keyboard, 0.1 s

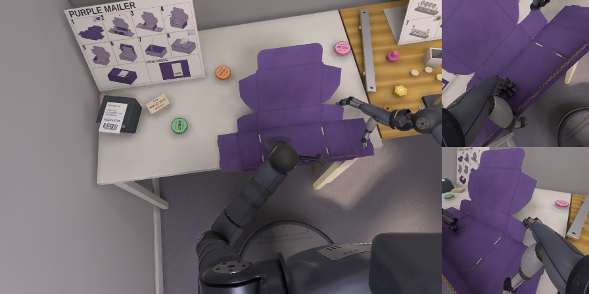R 350 917 392, -58 79 -22, -35 0 94, 96, tips 15 -36 107, 20 131 106, 4 130 108, -12 131 104, -30 123 85. L 124 927 287, -1 98 -20, -9 -20 -98, 62, tips 15 -9 125, 22 -87 125, 4 -85 125, -12 -84 122, -27 -84 111. Base. Camera 1772, -8 94 34, 100 8 0

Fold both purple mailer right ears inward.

R> s10 x1 L> x1 thumb 1 -2 0 index -1 9 1 middle 0 3 -1 ring 0 2 0 little 0 4 0
